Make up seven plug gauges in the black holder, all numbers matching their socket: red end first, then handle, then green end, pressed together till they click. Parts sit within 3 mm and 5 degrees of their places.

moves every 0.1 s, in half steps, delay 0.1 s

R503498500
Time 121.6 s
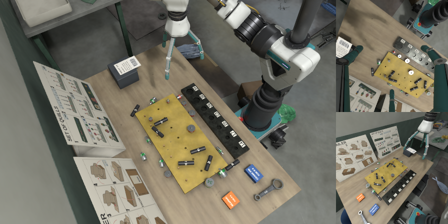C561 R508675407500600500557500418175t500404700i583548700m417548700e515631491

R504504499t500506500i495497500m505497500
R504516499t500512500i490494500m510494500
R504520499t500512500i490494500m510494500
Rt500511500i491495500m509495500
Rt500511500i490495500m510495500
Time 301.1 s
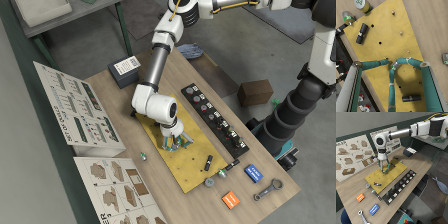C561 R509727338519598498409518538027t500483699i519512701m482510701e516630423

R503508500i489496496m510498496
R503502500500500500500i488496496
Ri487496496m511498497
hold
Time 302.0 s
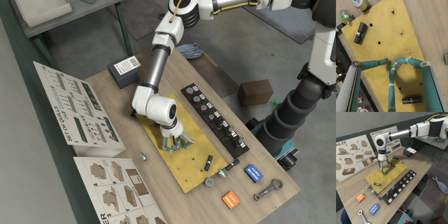C561 R509728338519598498409519538032t500476699i519511699m481511699e516631422

Ri498504498m501505499
Ri499503499m500503499
Ri500501500m499502500
Rm499500500
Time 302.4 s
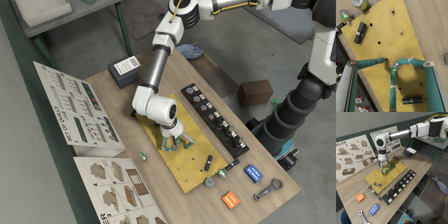C561 R509728338519598498409519538040t500472699i520515698m479516698e516631423

Ri501500501m498500501
Ri503500501m497499501
Ri504499501m497499501
Ri503499501
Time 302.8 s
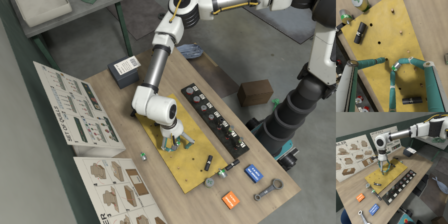C561 R509728338519598498409519538042t500472699i522515699m477515699e516631423

hold
hold
R501490499
R503480497
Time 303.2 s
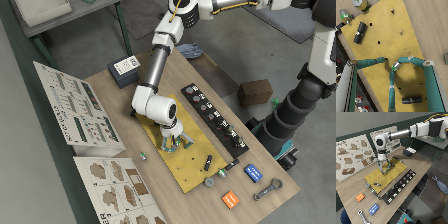C561 R509728338519598498409519538043t500472699i524514699m476515699e516631423

R503468497
R503462500500504500500
R503462500504518502500
R501468501508538503500t500502500i498498500m501498500
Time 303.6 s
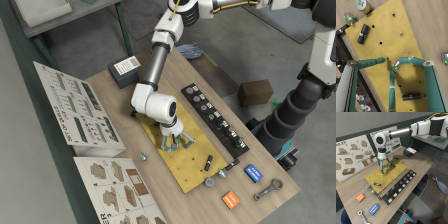C561 R509723338519598497410518540043t500472699i524514699m476515699e515629424

R503472500514564506500t500504500i496497500m503497500
R500476500516586509500t500504500
R499478501516602509500t500504500i497498500m503498500
R496484501515608511500t500504499i495497499m505498499
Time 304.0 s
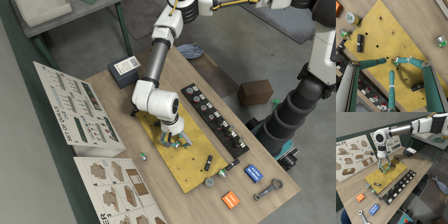C561 R508719338514599498433511574034t500477699i520511699m479512699e515626424

R494492503515612511500t500501500i499500500m501500500
R493502501513612512500t500502499i496498499m503498499e499486499
R496510501511612512500t500499501i502501501m499500501
R499516501509610513500
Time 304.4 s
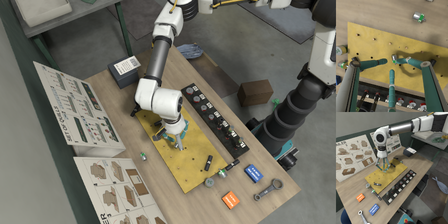C561 R506719338508600499488502599028t500479699i517510699m482510699e515624424

R501516501507602510500
R503516500504588510500
R501514499502568509500
R501514499503550506500
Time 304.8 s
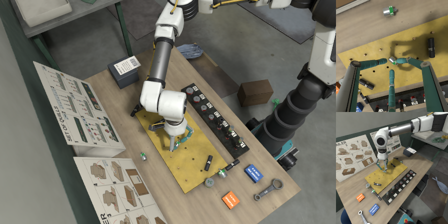C561 R505722339502600499538500592032t500478700i519511700m481511700e515624424

R503510500501530504500
hold
hold
hold
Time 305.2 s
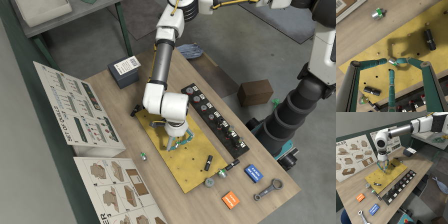C561 R505724339500600500550500587032t500478700i519511700m481511700e515624423

hold
R501508499
R501518499
R504530499501502499500
R504532499
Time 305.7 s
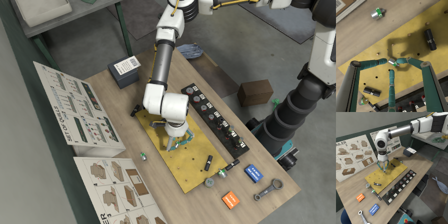C561 R505726339500600500550500587032t500478700i519511700m481511700e515626423

R503528500
R501518499
R503510500
hold
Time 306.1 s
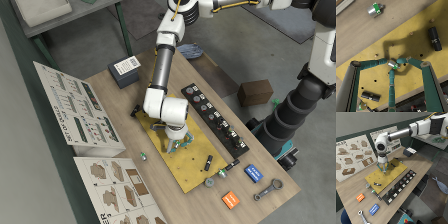C561 R505730339501600500551499586032t500478700i519511700m481511700e515628422

R503500500
Rt500503500i497498500m503499500
Rt500505500i495497500m504498500
Rt500505500m504498500
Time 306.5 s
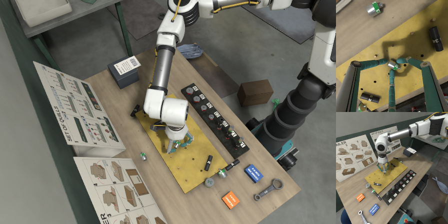C561 R505731339501600500551499586026t500480700i517509700m483510699e515628422

Rt500505500i495497500m504497500
Rt500505500i499500500m504497500
Rt500501499i498499499m501500499
Rt500505498i492496497m506497498
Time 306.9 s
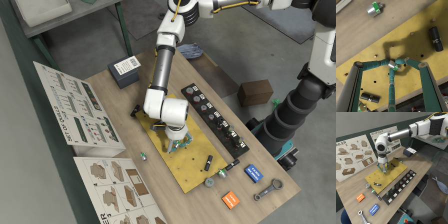C561 R505731339501600500551499586021t500484700i516509700m485508700e515628422

Rt500507497i487493495m510495496
Ri489494496
Rm510496497
Rt500505499
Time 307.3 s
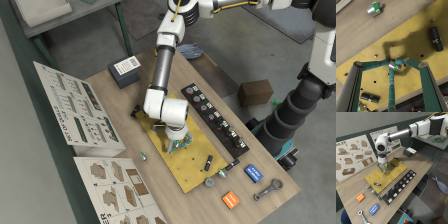C561 R505731339501600500551499586018t500485699i514508699m486508699e515628422

hold
hold
R503488500
R503474500499498501500
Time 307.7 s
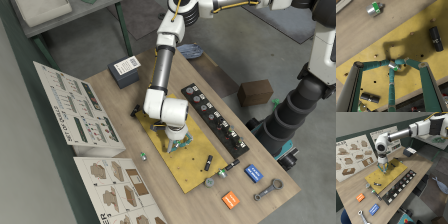C561 R505731339501600500551499586018t500485699i514508699m486508699e515628422

R504450502496490498500
R508426506489480494500m510497497
R518406514470456484500
R526392523452434476500t500507498i487494496m512496496
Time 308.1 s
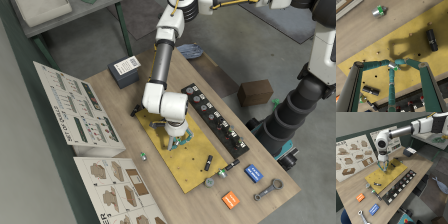C561 R506721339504600495542503591018t500485699i514508699m486508699e515624428

R535394533433420474500t500508497i486493495m514495495
R542400538422416476500i485493495
R551416543415418480500
R558428544410424487500m514494495e560536645
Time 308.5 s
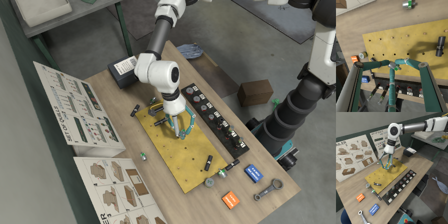C561 R514705342526590465502536593018t500486698i514508700m487508699e520627453

R568446546405432493500e569538637
R575460548404440498500e571538622
R585478550404454495500e575544608
R591494553406468488500e573542593
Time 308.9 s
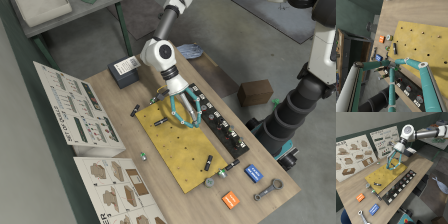C561 R527696348546563438475577559018t500487698i514508700m487508699e531633473

R599510556412482474500
R602526557418494463500
R600542552431500459500i484493494
R590556546445504463500
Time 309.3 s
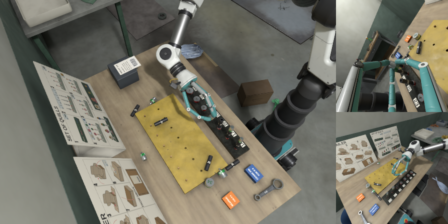C561 R543696356559522422487598518018t500487698i514508700m487509699e541640483

R566558532465504475500
R541552519480502486500
R522534507
hold
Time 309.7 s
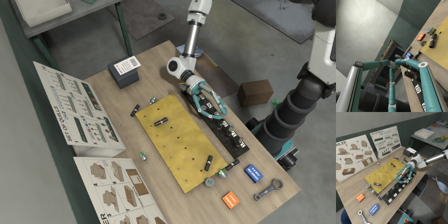C561 R551704360559503419498600502017t500487698i514508699m487509699e545649483

hold
R503500500
Rt500506499i484494495m515495495
R503498500500500500500
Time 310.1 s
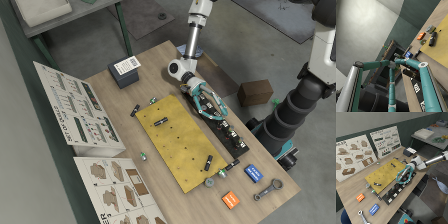C561 R552705360559502419498600502018t500487698i514508700m487509699e545650483

R503500500503500500500
R503504500506500500500
R500508500507500502500
R501510499507500502500
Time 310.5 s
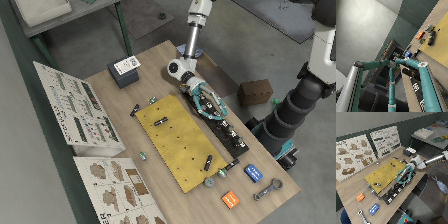C561 R552705360559504419498600504018t500487699i514509700m487509699e545649483

R501512499
R503514500
R503514500
R503514500499500499500
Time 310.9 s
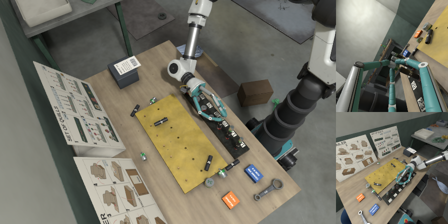C561 R552708360559506420498600506018t500486699i514508700m487508699e545650482

R504516499496500498500
R503518500496500498500
R503518500495500497500
R503520500
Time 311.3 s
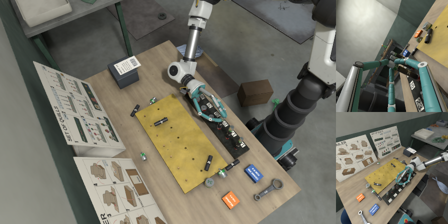C561 R552709360559503420499600503018t500483700i514506700m486506699e545653481

R503522500496500496500
R503524500496500496500
R503526500496500496500
R503528503497500497500
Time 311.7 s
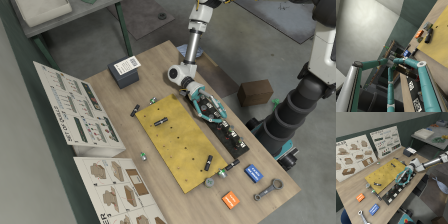C561 R552712360559499420502600500019t500480701i514503699m486503698e545656479

R503524503496500498500t500511497i484500495m514501496
R501498499500500500500
R503494500t500516495i486499495m512499496
hold
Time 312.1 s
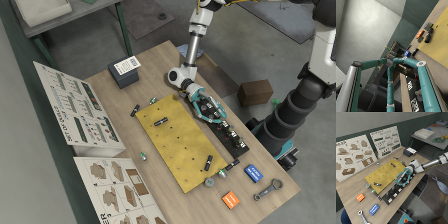C561 R552712360560496420503600497019t500480700i514503699m486503698e546657478

Rt500513496i487496495m513497496
R503502500
Ri486495495m514495495
Rt500511497m513496496
R501500501500502500500t500505499i493498498m506498498
R503498503t500500499i500501500m500501500
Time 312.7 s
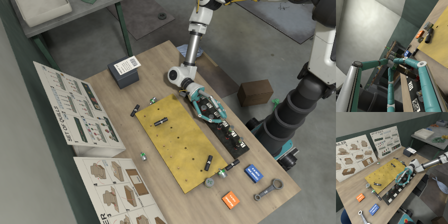C561 R552711360560497420503600498019t500481700i514503699m486504698e546657478

Rt500499500i501501500m499501500
R503498500500500500500t500499500i501501500m499501500
Rt500498500i502501500m498501500
Rt500497500i503502500m497502500
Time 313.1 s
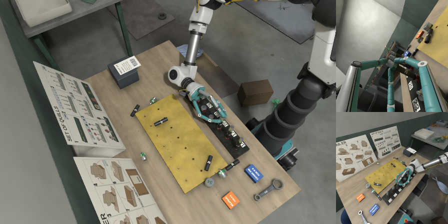C561 R551711360559497419503600498023t500479700i516504699m484505699e546657479

Rt500495500i506506500m495505500
Rt500497500i505506500m495506501
Ri503505500
R503494500m499503500
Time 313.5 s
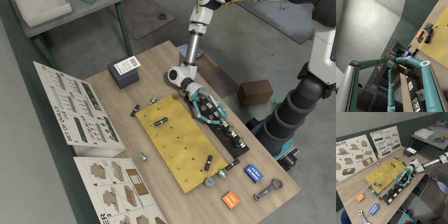C561 R551711360559496419503600498035t500475700i522510699m479510699e546657479

R501484501t500501500
R501472504i500501500m500501500
R500456506
R494446508
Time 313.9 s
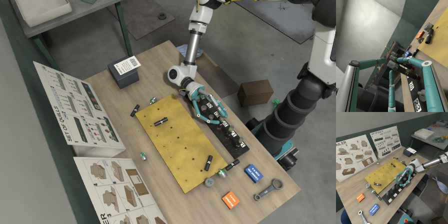C561 R551709361559496419503600498036t500475700i522512699m479512699e546655480

R478440514504500502500
R456442520516500499500t500504500i497499500m503499500
R423452528542502487500t500506500i496498500m504498500
R400468533568504471500i496498500m504498500
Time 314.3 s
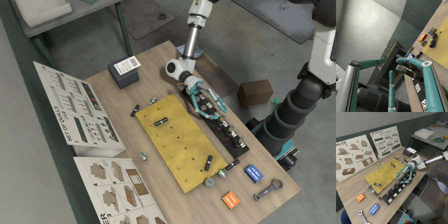C561 R547701363559500419503600502033t500478700i520512699m480512699e545647484

R393480534587510457500t500503499
R399488531598516447500t500506498i493496498m508496498
R406490527601526442500t500499500i499499500m501499500
R414492524601534439500t500498501
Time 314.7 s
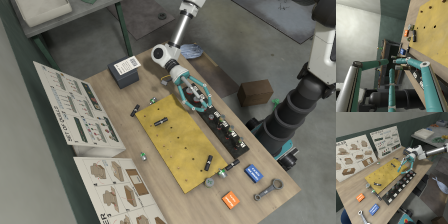C561 R530699369558523422526585545019t500485698i514508698m486508698e541638484

R417492524600544440500
R419494524597552440500e482462492
R419494524594558443500e484464491
R421496523591566443500e477466483
